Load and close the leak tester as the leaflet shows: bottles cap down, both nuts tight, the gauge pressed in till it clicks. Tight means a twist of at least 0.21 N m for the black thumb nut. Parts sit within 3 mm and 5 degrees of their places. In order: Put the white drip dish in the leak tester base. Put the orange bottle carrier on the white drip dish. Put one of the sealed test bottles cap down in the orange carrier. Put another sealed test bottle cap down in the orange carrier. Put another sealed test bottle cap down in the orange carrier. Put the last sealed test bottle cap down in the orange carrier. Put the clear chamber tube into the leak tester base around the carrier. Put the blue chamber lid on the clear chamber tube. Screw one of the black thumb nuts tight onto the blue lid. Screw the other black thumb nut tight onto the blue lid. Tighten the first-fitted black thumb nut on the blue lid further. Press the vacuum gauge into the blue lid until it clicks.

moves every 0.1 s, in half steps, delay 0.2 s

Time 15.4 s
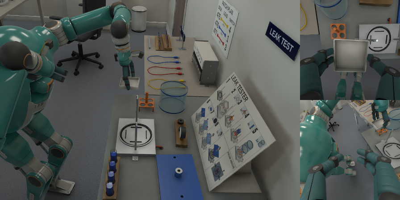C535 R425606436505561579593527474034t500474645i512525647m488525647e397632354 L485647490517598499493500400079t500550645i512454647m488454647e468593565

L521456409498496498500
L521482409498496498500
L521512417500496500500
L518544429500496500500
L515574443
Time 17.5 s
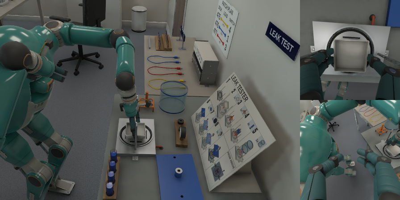C535 R425606436505561579593527474034t500474645i512525647m488525647e397632354 L494681450518598501502500400079t500550645i512454647m488454647e473611522

L502508502498502498500
L500510502
L500512502
L502512500
L502510500
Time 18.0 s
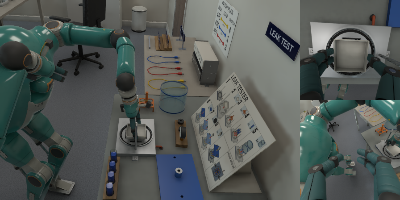C535 R425606436505561579593527474034t500474645i512525647m488525647e397632354 L495683450518598499500499400079t500550645i512454647m488454647e473612524

L500510500
L500510500
L500510500
hold
L500500500
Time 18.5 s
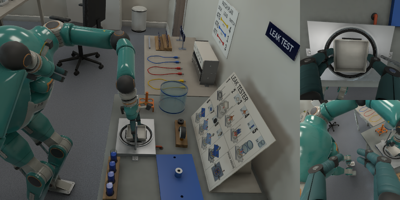C535 R425606436505561579593527474034t500474645i512525647m488525647e397632354 L495685450519598499500499400079t500550645i512455646m488455646e473614524

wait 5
Lt500495500i500504500m500504500
Lt500501500i500500501m500501500
Lt500502500i500498500m500498500
Lt500502500i500497500m500497500
Lt500503500i500496500m500496500
Lt500504500i500496500m500496500
Lt500502500
